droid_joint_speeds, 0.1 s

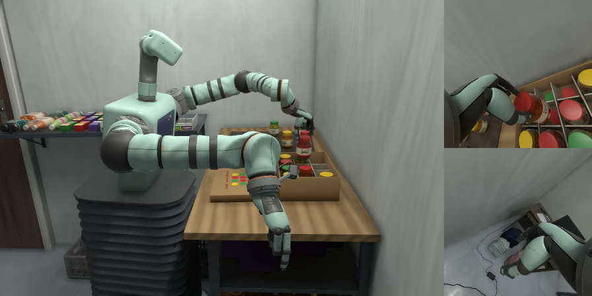R joints 74 91 -64 81 94 -99 113, 531 -585 142, 0 1 -100, 33 -94 -1, 38, tips 12 5 104, 13 73 105, 5 37 62. L joints 109 40 -81 82 107 -116 138, 609 85 180, 0 0 -100, -82 -57 0, 24, tips 12 -15 104, 12 -65 105, 5 -38 53. Torso joints 211. Base. Camera 543 -1170 546, -18 93 -31, 98 17 -4

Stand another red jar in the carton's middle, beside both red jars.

[0.00, 0.00, 0.00, -0.01, 0.00, 0.00, 0.00, 0.52, 0.000, 0.000, 0.000, 0.000, 0.000, 0.000, 0.000, 0.000, 0.000, -0.10, 0.00, -0.02, 0.04, -0.12, 0.08, 0.01, 0.89, 0.000, 0.000, 0.000, 0.000, 0.000, 0.000, 0.000, 0.000, 0.000, 0.000, 0.000, 0.000, 0.00]
